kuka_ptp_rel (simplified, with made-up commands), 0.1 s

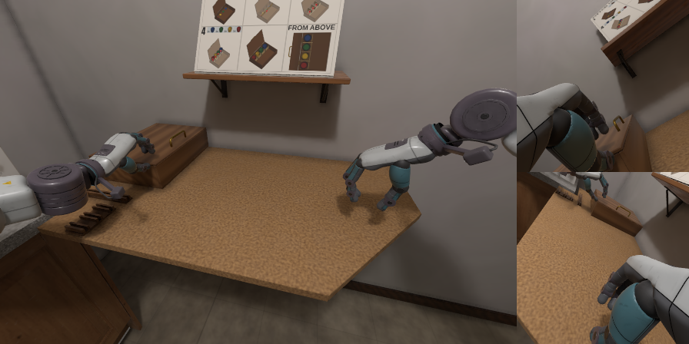R joints 110 60 -65 113 96 -69 -11, 681 -183 1007, 0 0 -100, 46 89 0, 40, tips 21 28 153, 30 88 155, 6 88 154. L joints 126 88 -104 122 -14 -37 102, 763 466 1019, 77 4 -64, -64 -3 -77, 30, tips 21 -33 153, 30 -84 155, 6 -84 154. Torso joints 352. Base. Head 10 32. Camera 248 15 1324, 84 14 -52, 17 -99 0

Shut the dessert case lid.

L: PTP_REL {A1 -0.12, A2 -0.03, A3 -0.02, A4 -0.03, A5 -0.22, A6 -0.03, A7 0.19}
L: GRIP(30.3)
